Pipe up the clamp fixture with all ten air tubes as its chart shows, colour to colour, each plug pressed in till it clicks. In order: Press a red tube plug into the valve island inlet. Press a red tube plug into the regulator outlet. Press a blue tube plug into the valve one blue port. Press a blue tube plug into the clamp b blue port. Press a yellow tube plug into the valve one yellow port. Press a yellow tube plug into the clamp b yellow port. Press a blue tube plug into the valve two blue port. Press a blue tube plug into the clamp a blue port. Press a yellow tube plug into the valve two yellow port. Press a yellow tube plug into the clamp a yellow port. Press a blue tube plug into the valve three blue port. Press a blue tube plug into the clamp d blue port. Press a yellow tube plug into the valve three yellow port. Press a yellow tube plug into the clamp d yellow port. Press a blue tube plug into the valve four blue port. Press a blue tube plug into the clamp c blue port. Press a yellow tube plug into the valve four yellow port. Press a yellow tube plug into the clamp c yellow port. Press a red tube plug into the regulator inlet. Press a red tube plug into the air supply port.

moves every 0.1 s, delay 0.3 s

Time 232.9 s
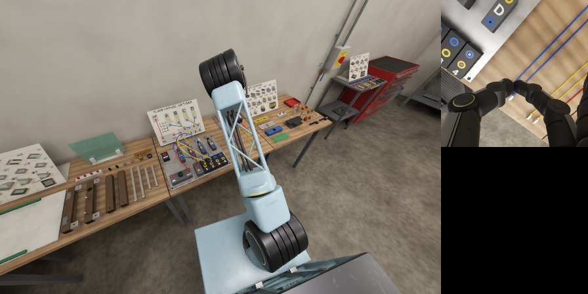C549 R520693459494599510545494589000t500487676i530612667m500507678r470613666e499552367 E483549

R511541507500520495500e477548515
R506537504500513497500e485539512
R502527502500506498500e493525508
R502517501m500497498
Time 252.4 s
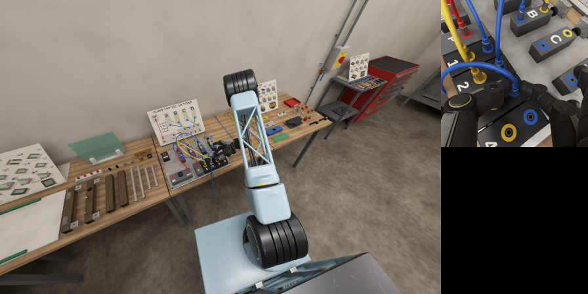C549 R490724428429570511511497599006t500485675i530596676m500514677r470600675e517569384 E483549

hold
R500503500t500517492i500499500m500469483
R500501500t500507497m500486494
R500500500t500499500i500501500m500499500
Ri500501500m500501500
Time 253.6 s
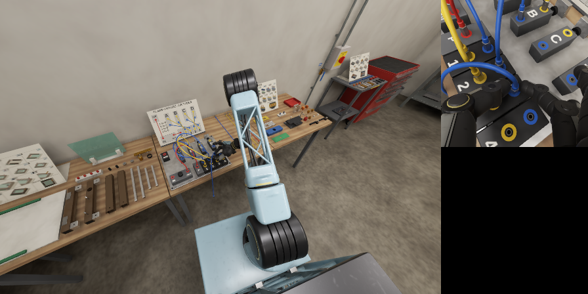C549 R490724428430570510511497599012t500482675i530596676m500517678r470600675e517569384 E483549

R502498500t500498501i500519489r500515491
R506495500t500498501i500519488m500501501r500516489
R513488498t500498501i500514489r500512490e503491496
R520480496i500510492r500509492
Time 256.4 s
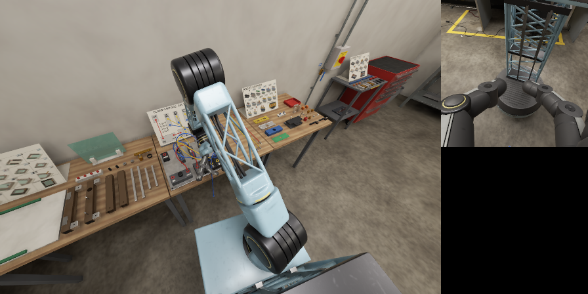C549 R497679364552554434421500439023t500476676i530624657m500522678r470625657e484545352 E483549

R479539484501460503500e457512465
R480540484501459503500
R481540483501459504500
R482540483500460504500
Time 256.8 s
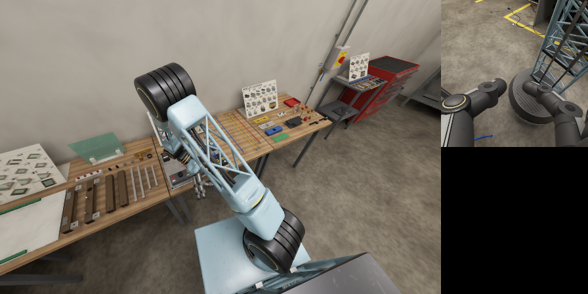C549 R489692359576556467460500408023t500476676i530624657m500522678r470625657e465549340 E483549

R485543486500462504500
R487547490499464504500
R492554495499469505500
R496559500498475505500
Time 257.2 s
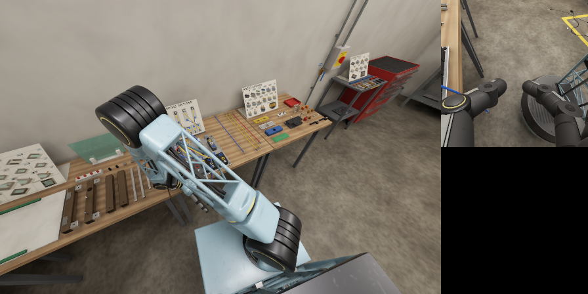C549 R480711354578559518524499403023t500476676i530624657m500522678r470625657e447556324 E483549

R500561505498480504500e467554483
R501561507498484504500e472557489
R503561508497486504500
R504559508497487503500
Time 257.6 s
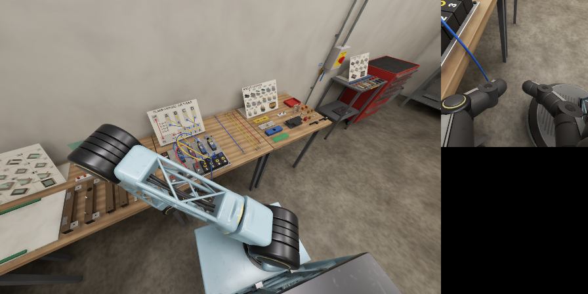C549 R477734354562564546560499420023t500476676i530624657m500522678r470625657e431572309 E483549

R503558509498488503500
R504558511498488503500e485564484
R504559514497488503500e491563494
R504559518497489503500e496563501
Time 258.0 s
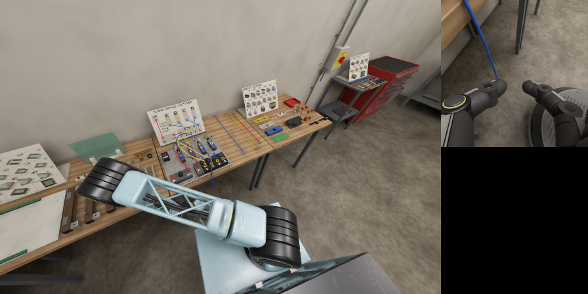C549 R478759357550567555574499433023t500476676i530624657m500522678r470625657e420598304 E483549

R503556521498490502500e501560508
R502548522499491502500
R502539522500494501500
R502529518500496501500
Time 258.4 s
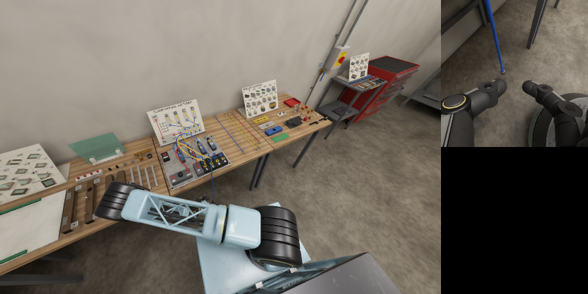C549 R479784364539570560584499446023t500476676i530624657m500522678r470625657e415625300 E483549

R501519512500497501500
R501511507
hold
hold
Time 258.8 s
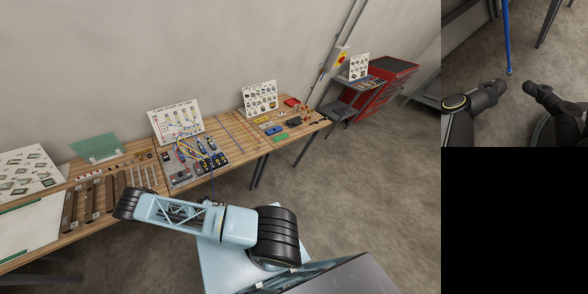C549 R480798372534570562588499452023t500476676i530624657m500522678r470625657e417642305 E483549

hold
hold
R500503504
R501506507
R503510512
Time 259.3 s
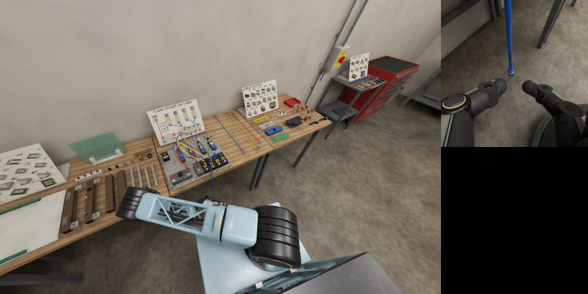C549 R480800373533570563588500453023t500476676i530624657m500522678r470625657e418645306 E483549

R504514516499499500500
R505515516
R504513513
R505511509500500500500
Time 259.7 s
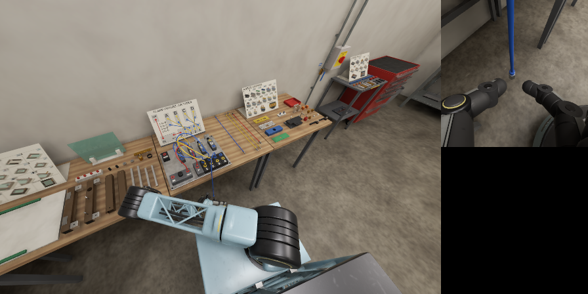C549 R480802376533570563588500453023t500476676i530624657m500522678r470625657e419648308 E483549

R504510508
R504507507
R503504505
hold
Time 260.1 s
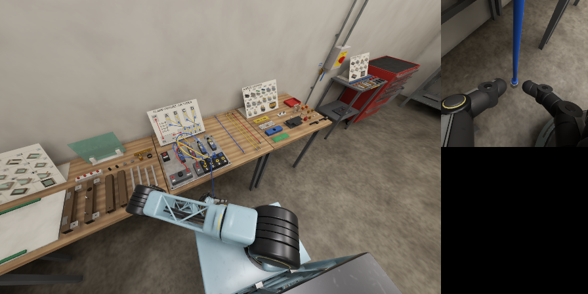C549 R482808382533571562589499454023t500476676i530624657m500522678r470625657e421653312 E483549

hold
R500500500
hold
Rt500501500m500499500
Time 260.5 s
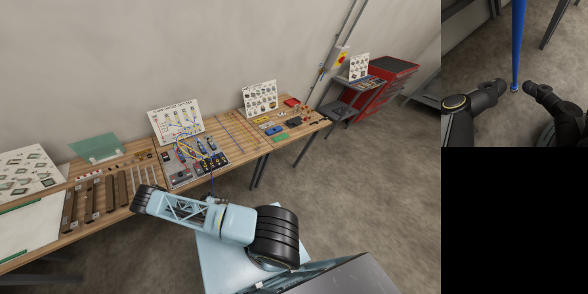C549 R483810384533571562589499454023t500476676i530624657m500522678r470625657e422656314 E483549

Rt500504500m500495500
hold
Rt500504500m500495500
Rt500504500m500495500
Rt500504500m500495500
Rt500504500m500495500
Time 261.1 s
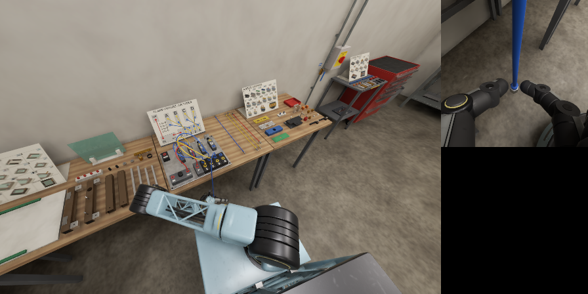C549 R483810384533571562589499454017t500478676i530624657m500519678r470625657e422656314 E483549

Rt500503499m500494498
Rt500512495i500495505m500481491r500494505
Rt500520490i500493506m500469482r500493506
Rt500523489i500493506m500466480r500493506
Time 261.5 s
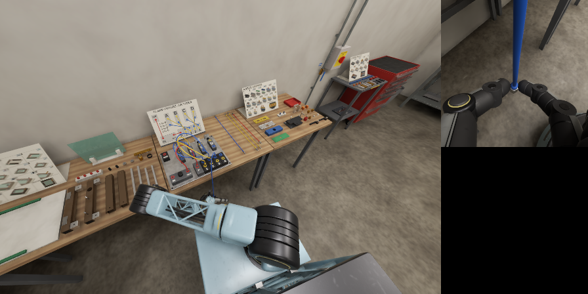C549 R483810384533571562589499454010t500482676i530624657m500515679r470625657e422656314 E483549

Ri500492506m500466481r500492506
Ri500492506r500492506
Ri500492506r500492506
Ri500492505r500492505
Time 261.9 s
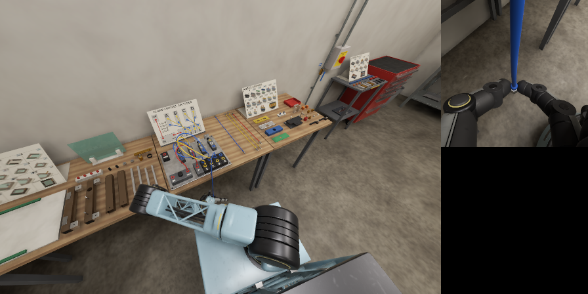C549 R483810384533571562589499454006t500483675i530618663m500513677r470618663e422656314 E483549

R500499499i500492505r500492505
R498494495501498500500i500493504r500493504
R495486488502496499500i500493504r500493504
R492474478503493498500
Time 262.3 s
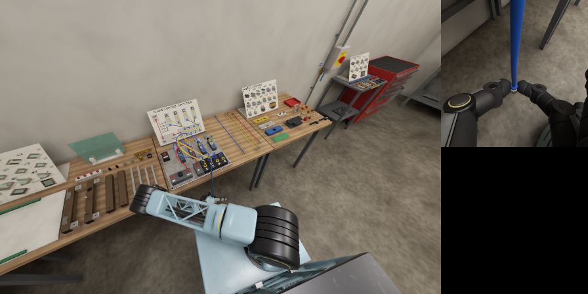C549 R483810384533571563589499454006t500484675i530609669m500513677r470609669e422656314 E483549

R488462468505490498500i500496502r500495502
R484450460507488498500
R483442457507488498500i500497501r500497501
R483439465505494498500i500497501r500496501
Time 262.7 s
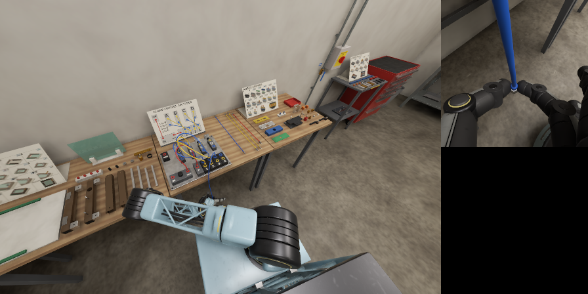C549 R481802377529568567592499461006t500484675i530601674m500513677r470600674e420652308 E483549

R483439475502501499500
R485443486500506500500i500497501r500498501e498436473
R487448494498511501500e503438484
R488452499497514501500e507437499
